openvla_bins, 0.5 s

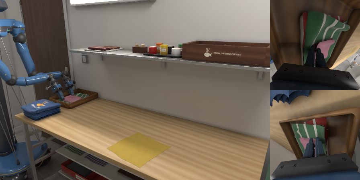R -680 72 2046, 50 86 -3, -68 41 61, 10. L -612 45 2139, 39 90 -17, 67 -41 -62, 10. Base. Camera 724, -2 -95 -30

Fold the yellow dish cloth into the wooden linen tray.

120 121 131 128 128 128 49 120 121 131 128 128 128 49 128 128 128
